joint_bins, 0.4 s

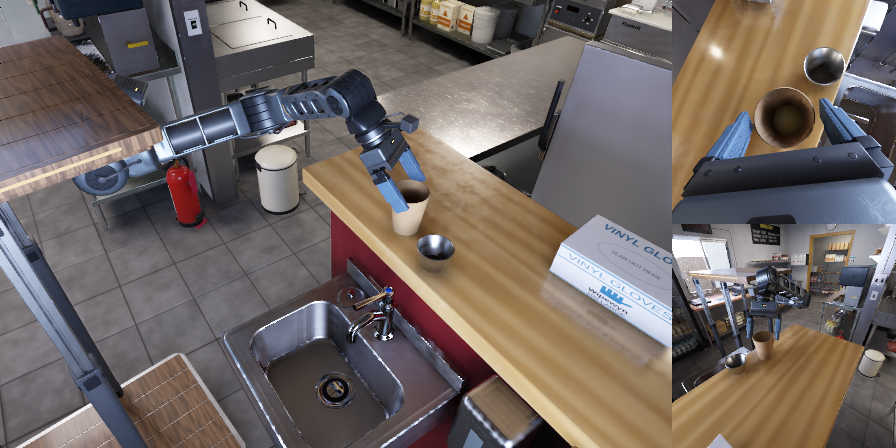R joints 14 97 64 82 106 85 -29, 736 -572 1346, 25 -55 -80, -91 -42 0, 94. Torso joints 418. Camera 151 -1045 1915, 48 57 -67, 77 -64 0

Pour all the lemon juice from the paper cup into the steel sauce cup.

128 126 129 129 130 126 128 255 128
